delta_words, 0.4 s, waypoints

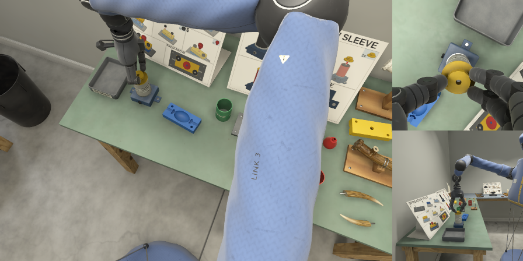R -208 754 535, -1 100 0, -1 0 100, 29, tips 0 -26 176, 15 26 178, -15 26 178. Base. Camera 901, -2 92 40, 100 2 0

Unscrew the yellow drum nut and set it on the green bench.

R down 4 tipaway 0 close 22t500522491i500482494m500482494 B500500500
